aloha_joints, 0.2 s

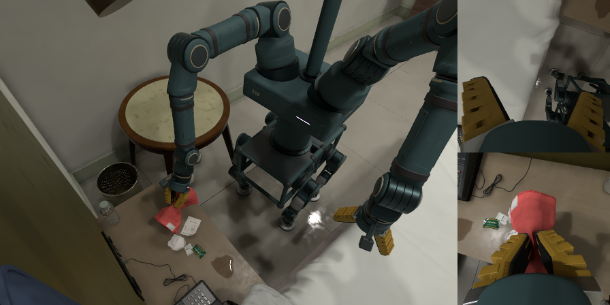R joints 0 81 -9 89 0 -22 -21, 627 -104 543, 53 15 -83, 28 -96 0, 5. L joints 19 29 -19 115 -17 27 -20, 420 429 781, 0 0 -100, 0 -100 0, 87. Torso joints 9. Camera 877 382 1455, -47 -43 -77, -69 72 2
[0.330, 0.504, -0.327, 2.012, -0.296, 0.464, -0.349, 1.00, -0.002, 1.407, -0.160, 1.550, 0.000, -0.379, -0.359, 0.06, 0.009]

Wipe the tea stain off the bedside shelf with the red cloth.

[0.330, 0.504, -0.327, 2.012, -0.297, 0.464, -0.348, 1.00, -0.134, 1.427, -0.183, 1.558, 0.095, -0.358, -0.353, 0.06, 0.009]
